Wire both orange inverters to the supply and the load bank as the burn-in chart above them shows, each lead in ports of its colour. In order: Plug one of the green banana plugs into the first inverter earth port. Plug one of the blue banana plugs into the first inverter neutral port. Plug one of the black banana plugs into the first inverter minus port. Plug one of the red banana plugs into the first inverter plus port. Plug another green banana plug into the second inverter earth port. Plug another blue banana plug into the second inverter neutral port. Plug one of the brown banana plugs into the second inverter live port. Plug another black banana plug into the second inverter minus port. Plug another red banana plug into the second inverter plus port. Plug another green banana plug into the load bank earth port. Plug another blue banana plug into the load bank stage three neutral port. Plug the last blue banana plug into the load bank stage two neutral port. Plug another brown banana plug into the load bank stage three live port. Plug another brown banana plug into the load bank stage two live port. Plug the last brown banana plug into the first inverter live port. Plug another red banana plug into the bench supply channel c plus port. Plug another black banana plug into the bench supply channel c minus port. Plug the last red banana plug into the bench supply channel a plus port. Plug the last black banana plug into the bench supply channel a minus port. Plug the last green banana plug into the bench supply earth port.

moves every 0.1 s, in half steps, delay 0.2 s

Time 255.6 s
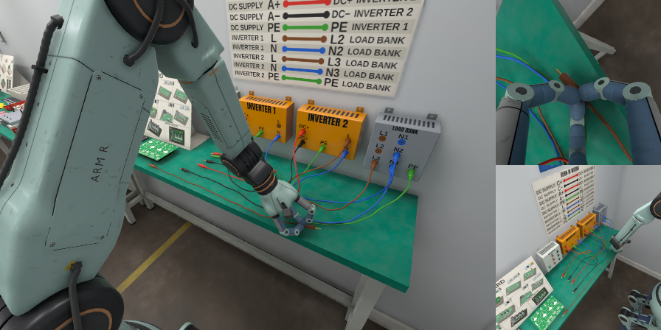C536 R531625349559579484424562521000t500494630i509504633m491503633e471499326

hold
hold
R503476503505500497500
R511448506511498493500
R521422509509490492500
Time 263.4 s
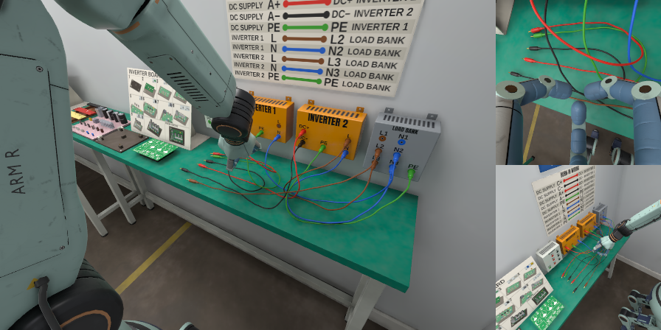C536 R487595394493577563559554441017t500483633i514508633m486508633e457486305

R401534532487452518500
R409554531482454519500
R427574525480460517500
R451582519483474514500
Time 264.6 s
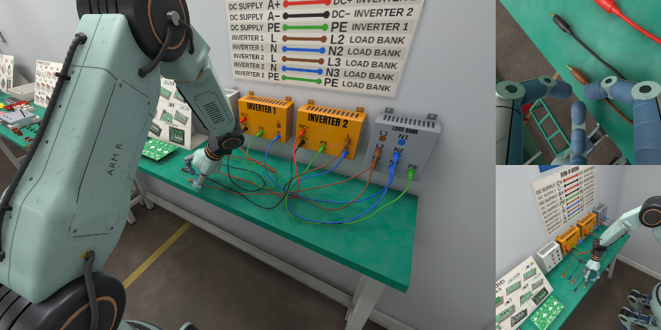C536 R451623405445579528570562464017t500483633i514508633m486508633e467506337

R494524513499500502500
R494526511
R493522505500500500500
R496518502
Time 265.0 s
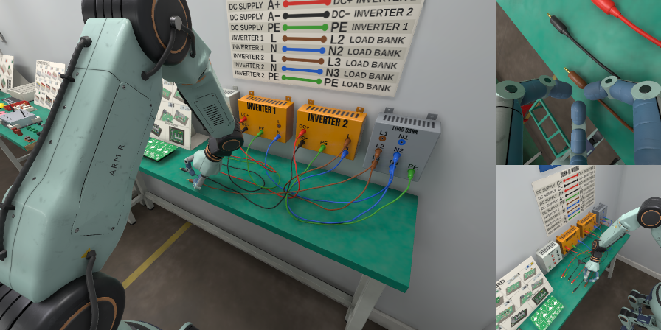C536 R450626407445579528570562464017t500483633i514508633m486508633e467508340

R499514502
R500510500
Ri501501501
Rt500506500i497499501m504497500
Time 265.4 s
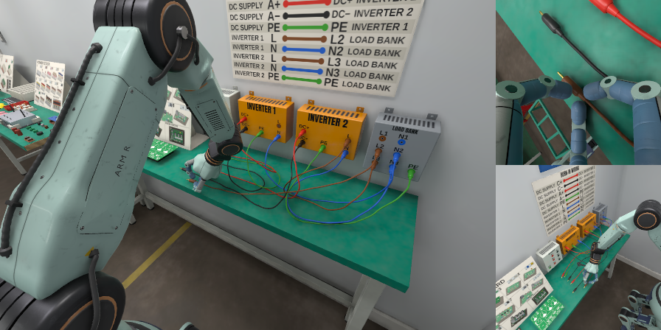C536 R450629407445579528570562464016t500483633i513507632m486508633e468510342

Ri496499501
Rm505498500
Rt500505499i495499500m505498500
Rt500503500i495499500m505498500
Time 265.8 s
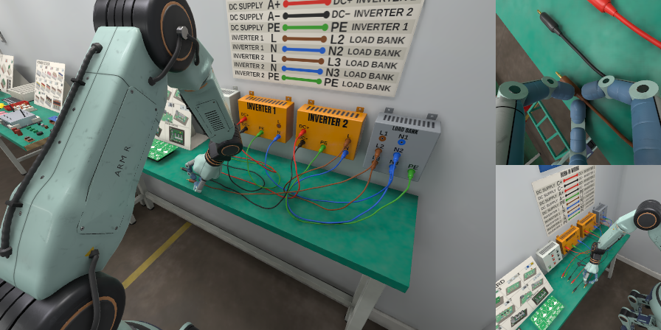C536 R450630407446579529570561464010t500488633i512505633m489506633e468510342

Rt500500499i494498499m500500499
Ri497499500
Rt500504498i494498495m507496495
Rt500505498i494498495
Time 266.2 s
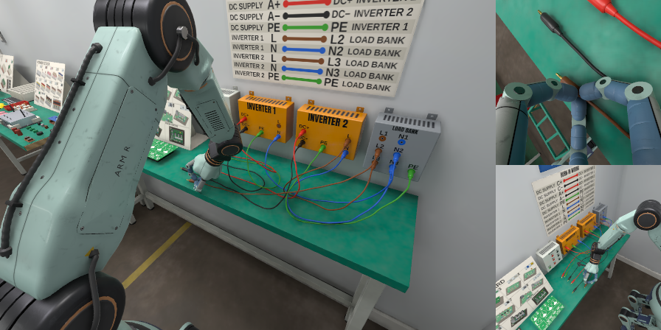C536 R450630407446579529570562464005t500490633i510505634m491506634e468510342

Rt500506498i493497494m509495495
Rt500505498
Rt500505497i491496493m509494493
Rt500504498i491496493m509495493
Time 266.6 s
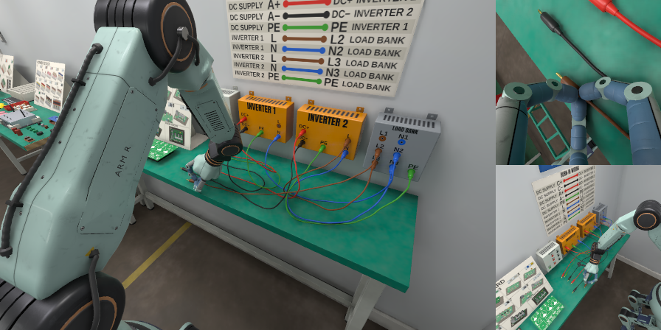C536 R450630407445579528570562464004t500491632i510504634m491506634e468511342

Ri490496492m510495492
Rt500505498i489496492m511494492
Rt500505497i488495491m511494491
Rm512493490
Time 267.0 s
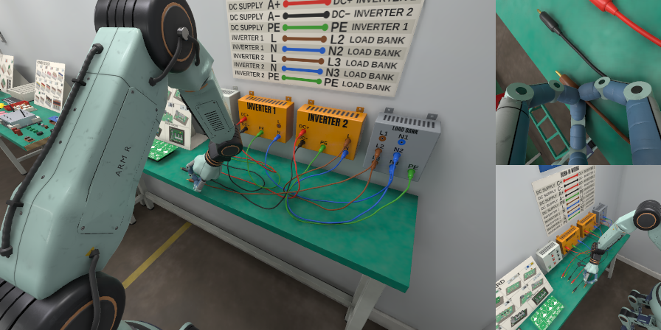C536 R450630407445579528570562464001t500494631i509504633m492504633e468511342

Rt500506496i487494490m513493490
Ri486494489m514493489
R499494502
R499486502t500508495i485493488m515492488
R500482500i484493487m516491487
R500480500
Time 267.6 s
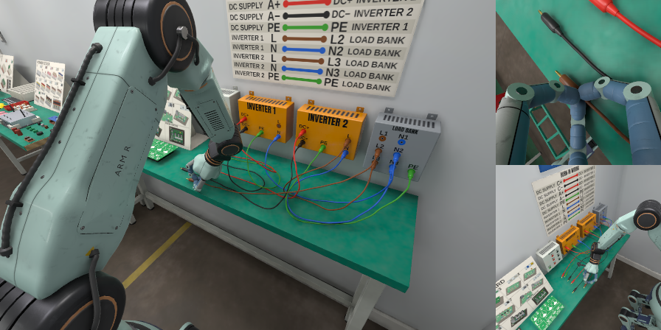C536 R450629408445579528570562464001t500494630i509503633m492504633e468510342

R500476500t500509493i483492485m517491485
R500474500t500510493i482492484m518490484
R500482500
Rt500511492i481491483m519490483
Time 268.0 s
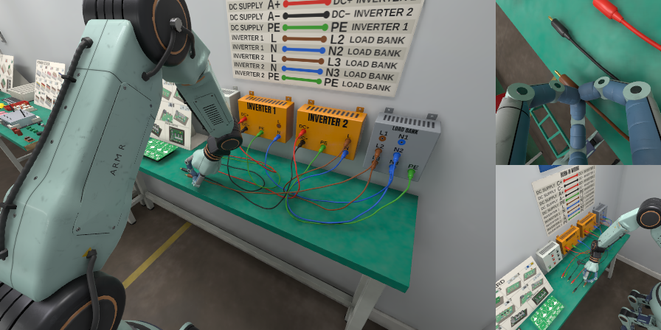C536 R450624408445579528570562464000t500494631i509503633m492504633e467508340

hold
hold
hold
hold
hold
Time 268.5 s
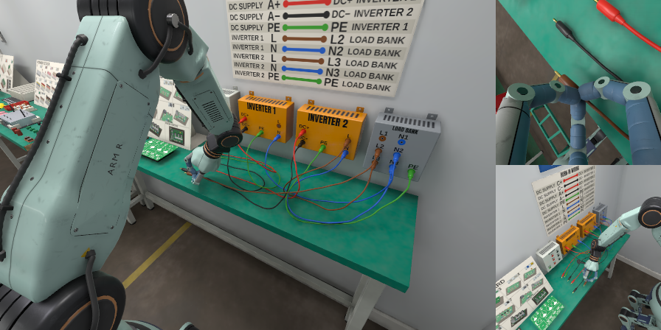C536 R450623408445579528570562464000t500494631i509503633m492504633e466507338

hold
hold
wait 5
R500476497504500498500
R500450497508500496500
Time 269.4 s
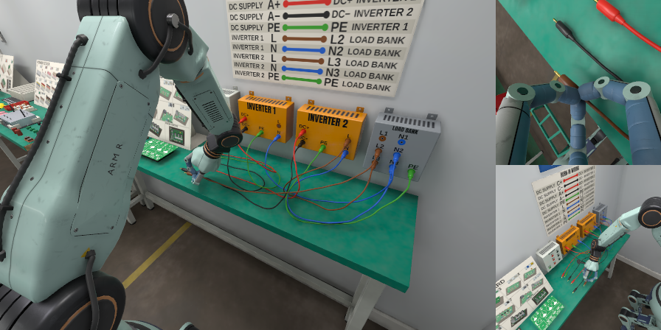C536 R450623408445579528570562464000t500494631i509503633m492504633e466507338

R507422495509508495500m519489483
R514406496507516495500
R529412496503530497500
R544434497497544500500
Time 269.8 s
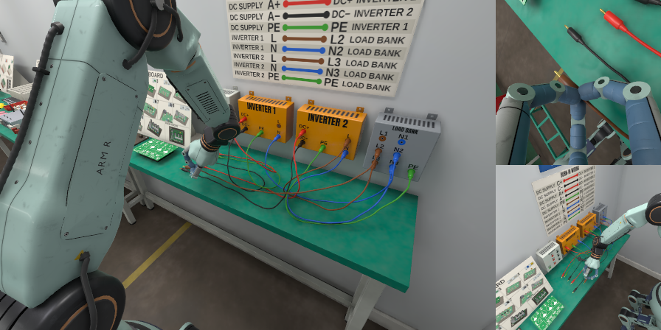C536 R450613407448579533571562465000t500494631i509503633m492504633e464500331

R555454499492550504500
R561468501491550505500
R566478502491550508500
R566482502491550508500
